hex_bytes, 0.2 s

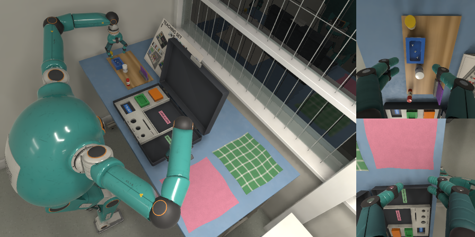R 71 953 512, 0 100 1, -83 1 -55, 50, tips 0 -34 145, 12 33 147, -12 33 147. L -306 1015 1257, 0 100 0, 86 0 50, 69, tips 0 44 145, 12 -42 147, -12 -43 147. Base. Camera 1129, 6 80 60, 100 -7 0

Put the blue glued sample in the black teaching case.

8008008008008008009A38008008008008008008008008008927F98E18018067A3727800800800800800800800800800800800800
